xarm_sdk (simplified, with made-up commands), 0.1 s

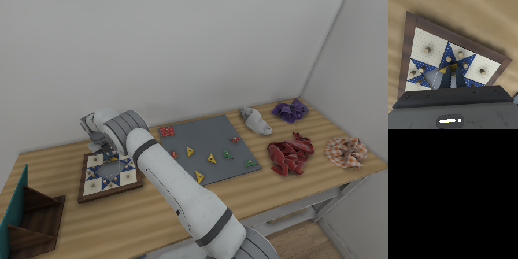R 677 362 851, 0 0 -100, 47 -88 0, 11. Base. Camera 3 126 1577, 70 -21 -68, -29 -96 0
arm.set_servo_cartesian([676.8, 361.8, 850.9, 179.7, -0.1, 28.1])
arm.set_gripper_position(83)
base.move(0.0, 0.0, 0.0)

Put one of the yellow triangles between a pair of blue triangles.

arm.set_servo_cartesian([676.6, 362.0, 843.1, 179.8, -0.1, 28.0])
arm.set_gripper_position(0)
